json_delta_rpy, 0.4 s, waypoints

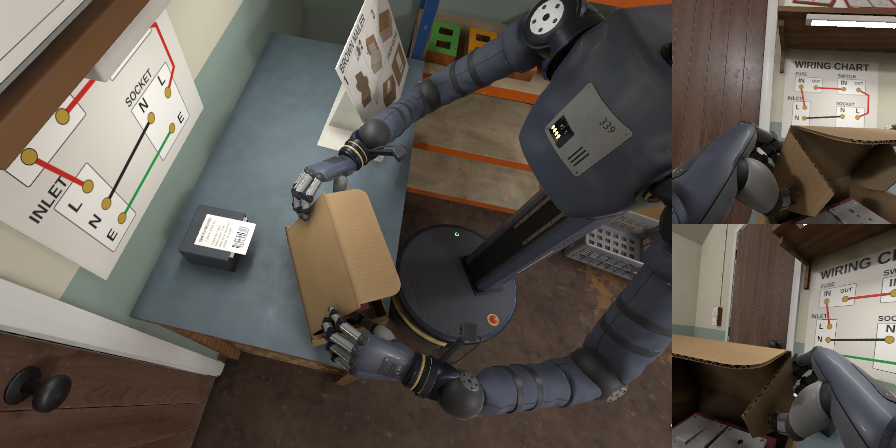R 604 -12 150, 43 69 -59, 79 4 62, 40, tips 14 20 124, 21 75 125, 4 75 125, -12 70 121, -28 72 109. L 596 195 150, 39 -80 -45, -79 -4 -62, 35, tips 14 -22 124, 21 -72 126, 4 -72 125, -13 -67 122, -27 -69 109. Base. Camera 670 313 751, -15 -44 -89, -97 22 5

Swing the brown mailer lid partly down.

{"right": {"position": {"x": 0.2, "y": 0.3, "z": -0.2}, "grip": 0.42, "thumb": {"thumb_x": 1.1, "thumb_y": -0.1, "thumb_z": 0.3}, "index": {"index_x": 0.0, "index_y": -0.6, "index_z": 0.0}, "middle": {"middle_x": 0.0, "middle_y": -0.6, "middle_z": -0.1}, "ring": {"ring_x": 0.0, "ring_y": 0.7, "ring_z": 0.0}, "little": {"little_x": 0.1, "little_y": 0.6, "little_z": 0.0}}, "left": {"position": {"x": -7.4, "y": 37.7, "z": 13.7}, "rotation": {"roll": 2.0, "pitch": 2.1, "yaw": 1.0}, "grip": 0.60, "thumb": {"thumb_x": 0.9, "thumb_y": 13.1, "thumb_z": 0.6}, "index": {"index_x": 0.1, "index_y": -11.5, "index_z": 0.1}, "middle": {"middle_x": 0.0, "middle_y": -12.2, "middle_z": 0.1}, "ring": {"ring_x": 0.0, "ring_y": -15.2, "ring_z": 0.0}, "little": {"little_x": 0.1, "little_y": -16.8, "little_z": 0.2}}, "base": {"forward": 0.2, "left": 0.0, "turn_left": 0.0}}
